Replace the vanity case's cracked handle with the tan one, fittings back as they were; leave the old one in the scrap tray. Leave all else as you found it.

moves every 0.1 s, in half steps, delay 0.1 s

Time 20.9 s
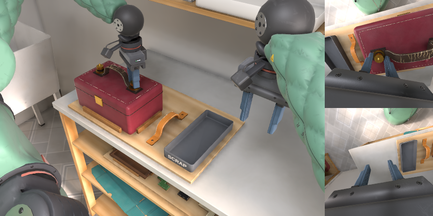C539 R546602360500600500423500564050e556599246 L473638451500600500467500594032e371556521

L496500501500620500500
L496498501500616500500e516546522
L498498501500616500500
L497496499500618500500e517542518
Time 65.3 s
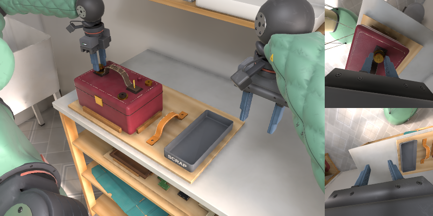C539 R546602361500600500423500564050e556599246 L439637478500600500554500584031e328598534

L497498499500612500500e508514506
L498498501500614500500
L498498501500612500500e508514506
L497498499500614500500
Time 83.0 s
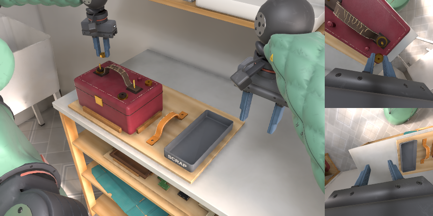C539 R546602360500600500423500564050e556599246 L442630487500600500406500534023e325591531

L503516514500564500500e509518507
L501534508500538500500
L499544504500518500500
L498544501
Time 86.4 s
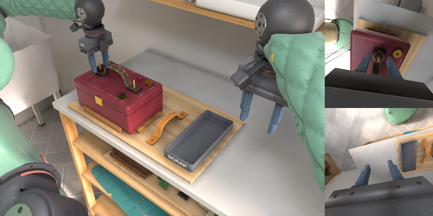C539 R546602361500600500423500564050e556599246 L440640478500600500563500578045e328600534

L497500499500500500460
L497498499500500500460
L497498499500500500460
L497498499500500500490
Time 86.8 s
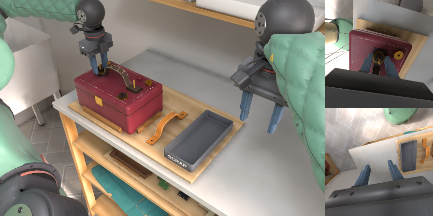C539 R546602360500600500423500564050e556599246 L439641478500600500563500578034e328600534

L497498499500500500490
L497498499499500498490
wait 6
L500498500
hold
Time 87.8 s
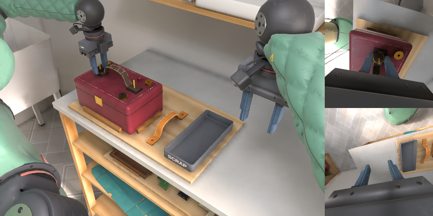C539 R546602360500600500423500564050e556599246 L439641477500600500563500578033e328601534

hold
hold
L497480499
L497462499
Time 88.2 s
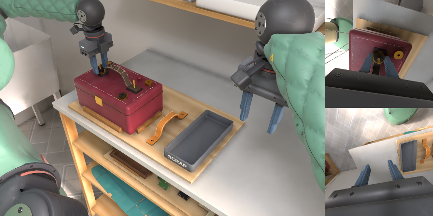C539 R546602360500600500423500564050e556599246 L440641478500600500563500578033e328601534

L497448499e509478497
L499448498e512478498
L504456501e516480499
L513470500
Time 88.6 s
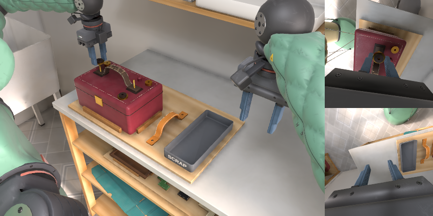C539 R546602360500600500423500564050e556599246 L440630477501600500563500578033e329597534

L534484499
L556494497
L577498497
L583500497500500500500
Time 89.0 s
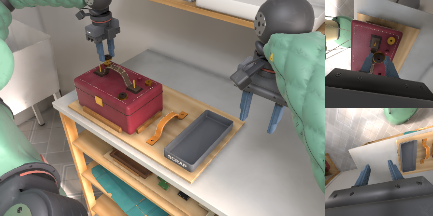C539 R546602361500600500423500564050e556599246 L449628477500600500563500578033e337593535

L570504495e578482505
L547514496
L523530498
L506550500
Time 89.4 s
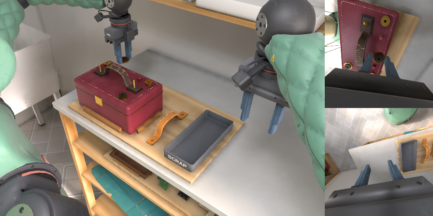C539 R546602360500600500423500564050e556599246 L463630476500600500563500578033e352589536

L498552501
L496544501
L497530499
L497518499
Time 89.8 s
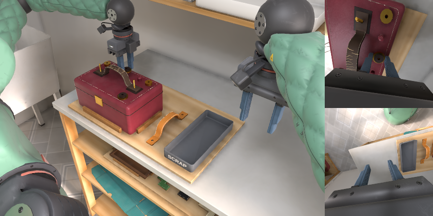C539 R546602361500600500423500564050e556599246 L463641476500600500563500578033e353594537

L497506499
hold
hold
L496500501500500500510
hold
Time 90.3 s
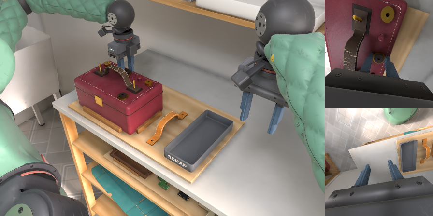C539 R546602360500600500423500564050e556599246 L464643476500600500563500578033e354596537

hold
hold
L497486499
L497468499e505482496
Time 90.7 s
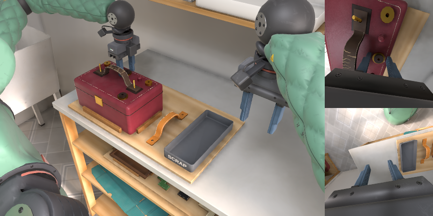C539 R546602360500600500423500564050e556599246 L463643476500600500563500578043e353596537

L497450499
L497438499
L494444496500500500494
L490458489
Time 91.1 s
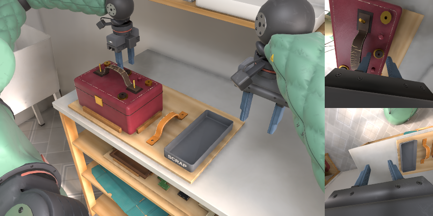C539 R546602360500600500423500564050e556599246 L464634476500600500563500578043e353591536

L483476474
L473486459
L468498452e501490497
L470506457e501492497
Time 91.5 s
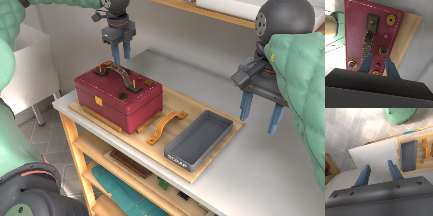C539 R546602360500600500423500564050e556599246 L460628471500600500563500578037e353588535

L479514471
L488524485
L494524496
hold
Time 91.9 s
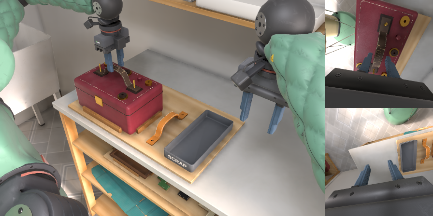C539 R546602360500600500423500564050e556599246 L456631464500600500563500578037e353588535

hold
L497496499500500500462
hold
hold
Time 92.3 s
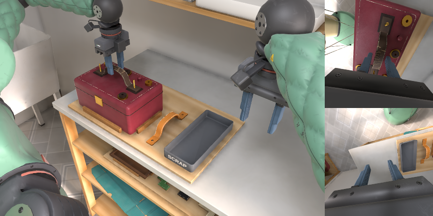C539 R546602360500600500423500564050e556599246 L456633464500600500563500578037e353588535

hold
hold
hold
hold
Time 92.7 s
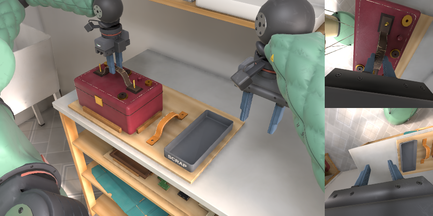C539 R546602360500600500423500564050e556599246 L456633464500600500563500578023e353588535

hold
L496480499
L496462499
L498452501
L498452501
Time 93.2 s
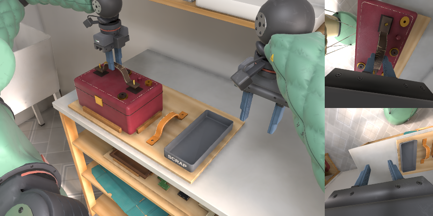C539 R546602360500600500423500564050e556599246 L456628464500600500563500578023e353587535

L505460496500506500500e511482496
L513474489500512500500
L533486478500522500500
L551492465500534500500
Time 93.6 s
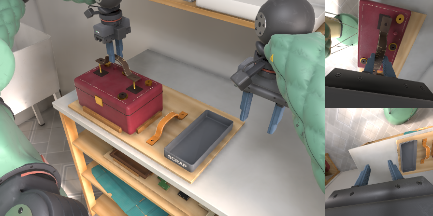C539 R546602360500600500423500564050e556599246 L459621462500600500567500574023e355583534

L570498452500548500500e604490496
L584498443499556498500e621492490
L589498440499560498500e628498485
L591498439499562498500e631504480
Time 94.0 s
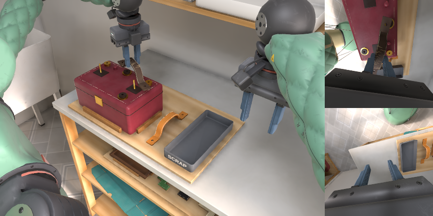C539 R546602360500600500423500564050e556599246 L475621452499600500589500545023e376580532

L590498441499560498500e625510476
L588498442499560498500e623514470
L589498440499562498500e622510462
L591498439499560498500
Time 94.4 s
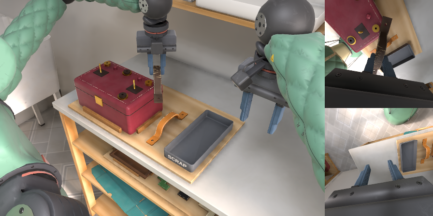C539 R546602360500600500423500564050e556599247 L495621439499600500600501501023e402581527

L591498439499560498500
L588502442500560500500e609522454
L583520446502558499500e604528451
L572540452501550497500e589540458
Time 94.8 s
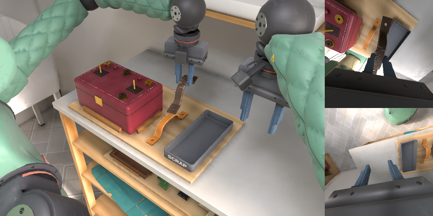C539 R546602360500600500423500564050e556599247 L515622426499600500590501457023e426583517

L553570463499538498500e567556475
L533590478499522498500e545560489
L513598494499510498500e524562502
L499592498e515558506
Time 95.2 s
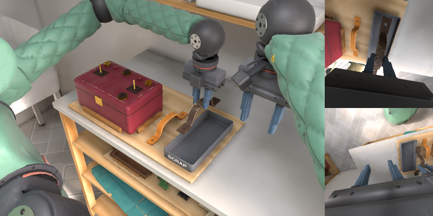C539 R546602360500600500423500564050e556599247 L526638419500600500577501437023e440592511

L494570500e508544506
L496546499
R497496499 L498520501
hold
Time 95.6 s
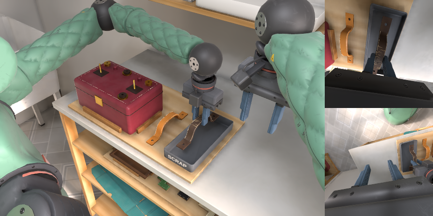C539 R546602360500600500423500564050e556598247 L525652419500600500577500436023e441601512

hold
hold
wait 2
L496494501
hold
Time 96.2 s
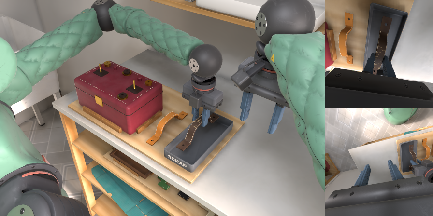C539 R546602360500600500423500564050e556598247 L525653419500600500577500436023e441601512

hold
hold
L497518499
L497538499
L497544499
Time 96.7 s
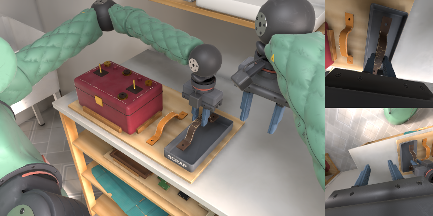C539 R546602360500600500423500564050e556598247 L525654419500600500577500436023e441602513

L498538501
L496528501
L496516501
L497506499
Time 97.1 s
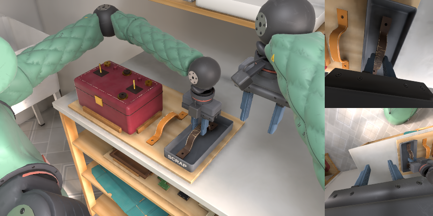C539 R546602360500600500423500564050e556599247 L525662419500600500577500436023e442607513

L497500499
hold
hold
L498498501500500500521
hold
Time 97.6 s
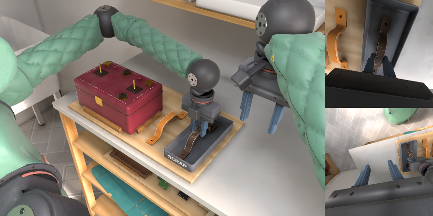C539 R546602360500600500423500564050e556599247 L525664419500600500577500436023e442608513

hold
hold
hold
hold
L496486499
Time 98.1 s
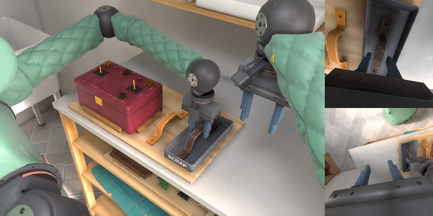C539 R546602360500600500423500564050e556599247 L525664419500600500577500436044e442608513

L497470499e504486494
L494462502e501480496
L487462506
L476472515
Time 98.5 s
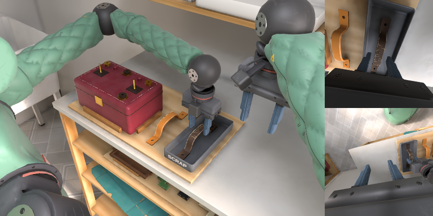C539 R546602360500600500423500564050e556599247 L525659419500600500577500436044e441605513

L462486524
L445496536
L429498546e436508541
L422498550e428504542
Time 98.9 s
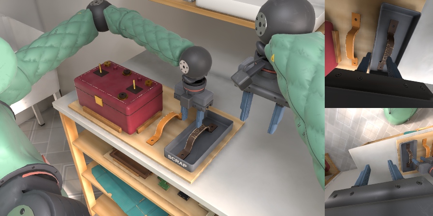C539 R546602360500600500423500564050e556599247 L518656424500600500577500436044e434604518

L425496547
L439498538
L457498528
L474498517
